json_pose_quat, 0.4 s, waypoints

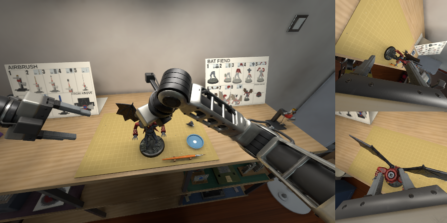R 409 69 173, 41 40 -82, 69 -73 0, 44. L 363 278 197, 39 -59 -71, 38 -60 71, 85. Base. Head 0 40. Camera 125 0 453, 76 0 -64, 0 -100 0
{"right": {"position": [0.409, 0.069, 0.173], "rotation": [0.113, -0.887, -0.353, -0.277], "gripper": 0.044}, "left": {"position": [0.363, 0.278, 0.197], "rotation": [0.365, 0.886, 0.262, 0.111], "gripper": 0.085}, "base": [0.000, 0.000, 0.000], "head": [0.001, 0.701]}

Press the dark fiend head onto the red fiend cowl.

{"right": {"position": [0.396, 0.031, 0.194], "rotation": [0.121, -0.886, -0.362, -0.262]}}
